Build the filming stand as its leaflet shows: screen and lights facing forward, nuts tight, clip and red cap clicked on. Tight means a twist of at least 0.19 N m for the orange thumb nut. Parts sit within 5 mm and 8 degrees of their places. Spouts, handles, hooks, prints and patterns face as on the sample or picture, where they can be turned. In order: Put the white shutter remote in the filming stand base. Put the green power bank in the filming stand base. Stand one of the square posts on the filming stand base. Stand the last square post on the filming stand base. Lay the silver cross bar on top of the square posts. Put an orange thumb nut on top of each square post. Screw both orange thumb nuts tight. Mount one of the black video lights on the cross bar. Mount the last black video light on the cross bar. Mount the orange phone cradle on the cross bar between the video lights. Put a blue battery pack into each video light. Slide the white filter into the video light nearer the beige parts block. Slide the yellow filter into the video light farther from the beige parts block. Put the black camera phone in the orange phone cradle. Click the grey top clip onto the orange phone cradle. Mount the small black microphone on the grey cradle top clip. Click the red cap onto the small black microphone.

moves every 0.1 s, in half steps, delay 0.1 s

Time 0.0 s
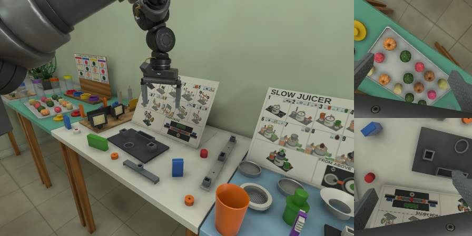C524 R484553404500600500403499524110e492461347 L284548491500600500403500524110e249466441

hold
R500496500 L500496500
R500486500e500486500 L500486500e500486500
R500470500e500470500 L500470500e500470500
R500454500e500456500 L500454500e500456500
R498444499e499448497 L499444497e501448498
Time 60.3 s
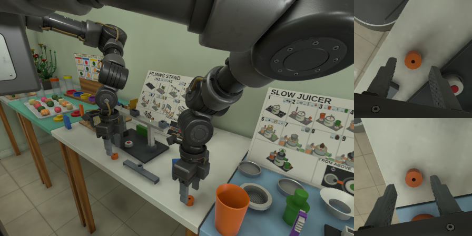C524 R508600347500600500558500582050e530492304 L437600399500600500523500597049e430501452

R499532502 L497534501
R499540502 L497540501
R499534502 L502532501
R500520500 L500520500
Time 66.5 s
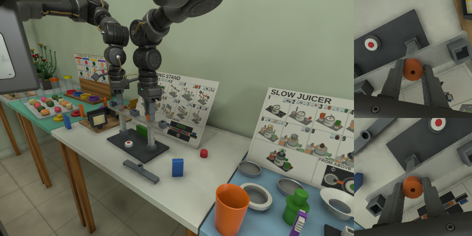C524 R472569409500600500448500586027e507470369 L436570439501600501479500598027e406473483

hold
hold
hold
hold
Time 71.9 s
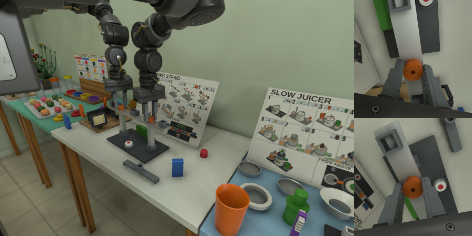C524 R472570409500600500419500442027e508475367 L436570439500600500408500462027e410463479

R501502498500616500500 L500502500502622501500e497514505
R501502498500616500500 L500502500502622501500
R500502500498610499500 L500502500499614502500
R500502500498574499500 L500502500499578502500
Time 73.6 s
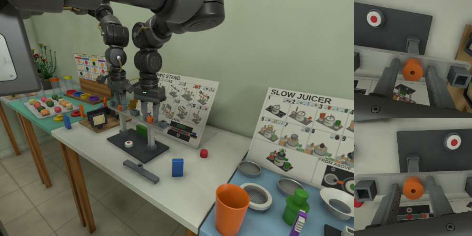C524 R473571409500600500412500547039e509479366 L436571439500600500427500569039e409464479

R498498499500430500500 L500500500500432500500
R500500500500394500500e491476509 L500500500500394500500e496506505
R499500502500378500500 L500500500500378500500
R500500500500378500500 L500500500500376500500
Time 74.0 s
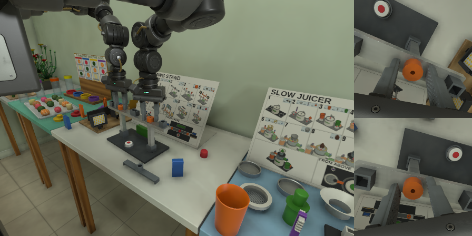C524 R472570409500600500401500511039e509476367 L436570439500600500407500537039e409465480

R498500499500376500500 L498500499500376500500
R500500500498378499500e491474509 L500500500500376500500e496508505
R500498500500376500500 L500500500500376500500
R500498500500376500500 L500500500500376500500
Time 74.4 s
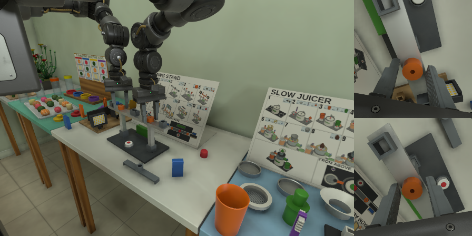C524 R472570409500600500424500435039e507472368 L436570439500600500410500457039e408467481

R500500500500376500500e489470508 L500500500500376500500
R500500500500376500500 L500500500500376500500
R500500500500376500500 L501500498501376498500e500508500
R498498499500376500500 L498500499502376501500
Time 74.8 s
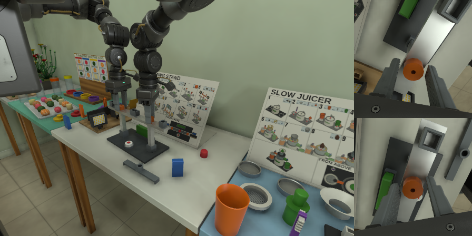C524 R472570409500600500496500400039e505466370 L436570439500600500470500405039e407470482

R500498500500378500500 L498500499500376500500
R500500500500376500500e484470510 L500500500500374500500
R500500500500378500500 L500500500500376500500
R500500500500376500500e488482507 L500500500500376500500e500508500
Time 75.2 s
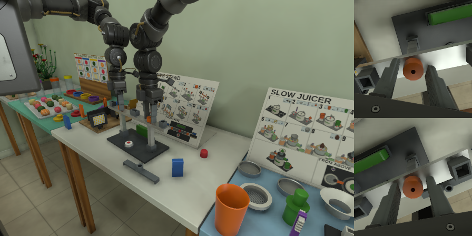C524 R472570409500600500571500429039e503461372 L436570439500600500550500413039e406472483

R500498500500376500500e497492501 L500500500500376500500
R500500500500376500500 L500500500500376500500
R501500498500376500500e500500500 L501500498500376500500
R500500500500376500500 L500500500500376500500
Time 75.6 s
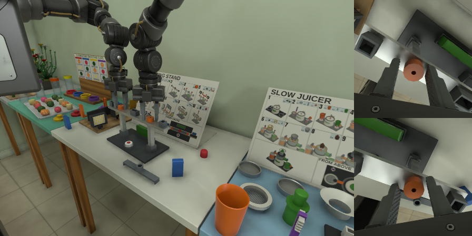C524 R472570409500600500600500504039e501459373 L436570439500600500598500479039e405473483

R500498500500374500500e504504497 L500498500500374500500
R500498500500376500500 L498500499500376500500
R500500500500378500500e500500500 L499500497500376500500e500506500
R500500500500376500500e500500500 L500500500500376500500e506488496
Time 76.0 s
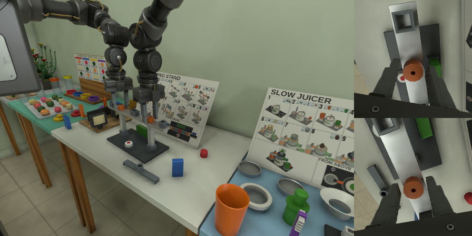C524 R472570409500600500565500576039e501458373 L436570439500600500582500557039e404476484

R500500500500376500500e503504499 L500500500500376500500e507482495
R500500500500376500500e503504499 L500500500500376500500
R500500500500376500500 L498500499499374502500
R500500500500402500500 L500500500500400500500
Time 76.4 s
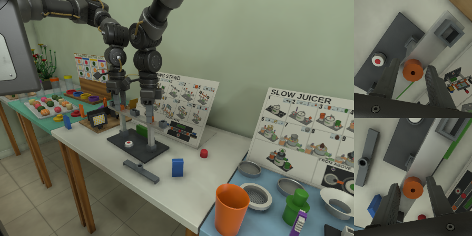C524 R472570409500600500488500599039e501458373 L436570439500600500513500599039e405474483

R500498500500446500500 L500500500500446500500
hold
L500498500500498500500
R500500500500500500492 L500500500500500500492
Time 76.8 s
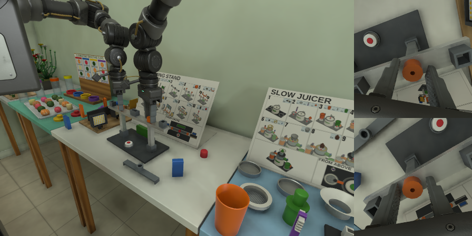C524 R472570409500600500446500584039e500457374 L436570439500600500469500595039e405476484

L500500500
L500500500500500500492
R498500499 L500500500500500500492
R498500499500500500492
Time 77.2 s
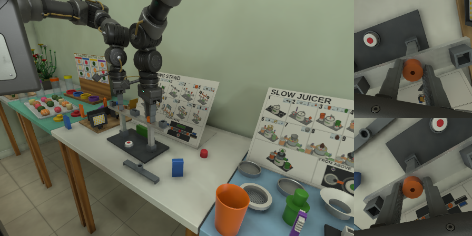C524 R472570409500600500446500584031e500457374 L436570439500600500469500595030e405476484

L500500500500500500492
R500500500500500500492
hold
R500500500498524499500 L500500500500526500500
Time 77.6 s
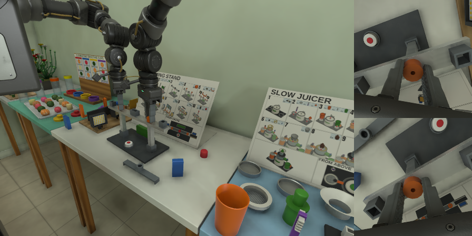C524 R472570409500600500446500584027e500457374 L436570439500600500469500595027e405476484

R500500500500568500500 L500500500500570500500e504492497
R501500498500606500500 L500500500500606500500
R501500498500622500500 L500500500500620500500
R501500498500624500500 L498498499500624500500e504486497
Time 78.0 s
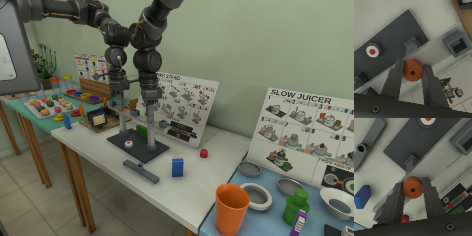C524 R472570409500600500481500598027e501459373 L436570439500600500506500600027e405475483

R500500500500624500500 L498498499500624500500
R499500497500626500500 L498498499500626500500
R498500499500626500500 L498498499500626500500e504486495
R498500499500624500500 L498498499499624502500
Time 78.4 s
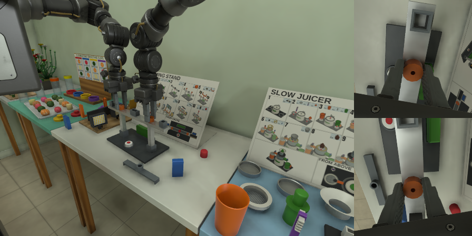C524 R472570409500600500560500580027e504465371 L436571439501600500578499563027e405473483

R500500500500626500500e511524492 L499498497501626503500
R498500499500626500500 L498498499501626503500
R498500499500624500500 L498498499499624502500e508484493
R498500499500624500500 L498498499499624502500
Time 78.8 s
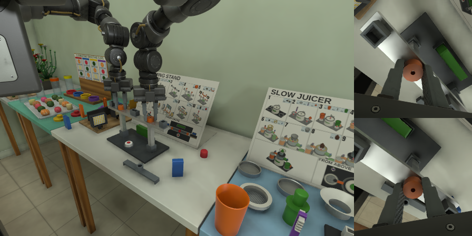C524 R473570409500600500599500510027e506470369 L436571439500600500599500485027e407470482

R498500499500624500500 L498498499502626501500
R498500499502624501500 L498498499502624501500
R498500499502624501500e506518492 L498498499502624501500e508484493
R500500500500624500500e502498501 L497498501501624503500
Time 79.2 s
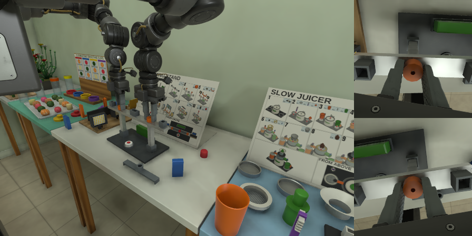C524 R472570409500600500575500434027e508475368 L436571439501600500556500417027e407468481

R500500500500624500500 L497498501501624503500
R500500500500624500500e502498501 L497498501502624501500
R498500499501624498500e498492504 L499498502500624500500
R500498500501624498500 L499498502501624503500
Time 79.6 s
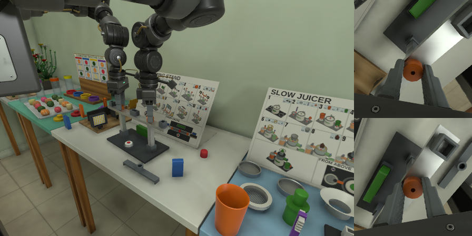C524 R472570409500600500502500400027e508476367 L436571439501600500477500403027e408466480

R498498499501624498500e499496502 L499498502502624501500
R500498500500626500500e502498501 L499498502502624501500
R500498500500626500500 L498498499502626501500
R500498500500624500500e499498502 L500498500502624501500e499504502
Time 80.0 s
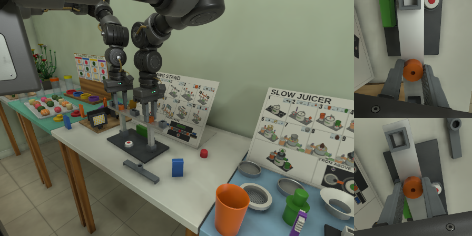C524 R472570409500600500428500431027e508475367 L436571439500600500413500451027e409464480

R500498500501624498500 L500498500502624501500
R500498500501624498500e500504500 L499498502500624500500
R500498500500626500500 L497498501500626500500
R501498498500600500500 L498498499500600500500
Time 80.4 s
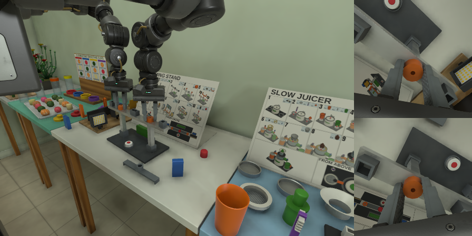C524 R472570409500600500400500506027e509476367 L436571439500600500405500531027e409464480

R501500498500556500500 L500498500502556501500
hold
hold
hold
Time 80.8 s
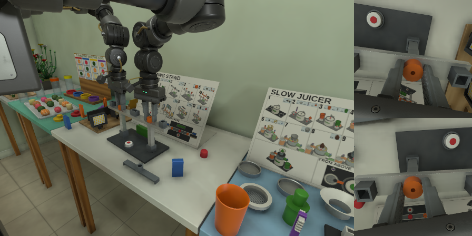C524 R472570409499600500413499550027e509479366 L436571439500600500428500570027e410463479

hold
hold
L498496499
hold
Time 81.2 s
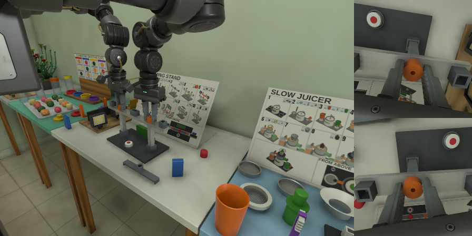C524 R472570409499600500413499550027e509479366 L436571439500600500428500570027e410463479

hold
hold
R500498500498500499512 L500496500500500500512
hold
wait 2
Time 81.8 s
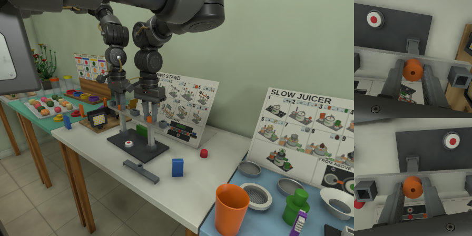C524 R472570409499600500413499549028e509479366 L436570439500600500428500570028e409463479

hold
hold
R500500500500476500500 L500500500500476500500
R500500500500432500500e497484505 L498500499500432500500
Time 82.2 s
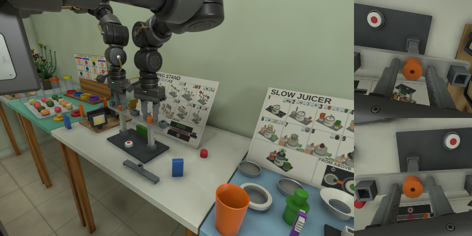C524 R472570409500600500413500550039e509479366 L436570439500600500428500570039e409463479

R498500499500394500500 L498500499500394500500e496508505
R498498499500378500500 L498500499500378500500
R498498499500376500500 L500498500500376500500
R500500500500376500500 L500502500500376500500
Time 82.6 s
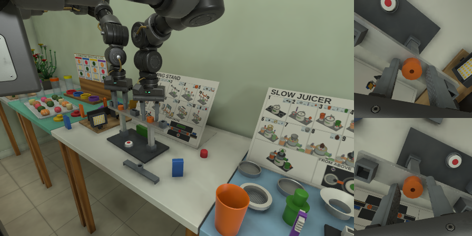C524 R472570409500600500400500494039e508475368 L436570439500600500402500519039e409464480

R500500500500374500500e492472507 L500500500500376500500e496510505
R500498500500376500500 L500500500500376500500
R500498500500376500500 L500498500500376500500
R500498500500376500500e489472508 L500500500500376500500e496510505
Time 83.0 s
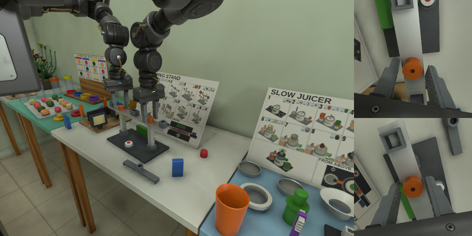C524 R472570409500600500437500422039e507470369 L436570439500600500419500441039e408467481

R500500500500376500500 L500500500500376500500
R500500500500376500500 L500500500500376500500
R501500498499378502500e487472509 L500498500500376500500
R500498500500376500500 L500498500500374500500
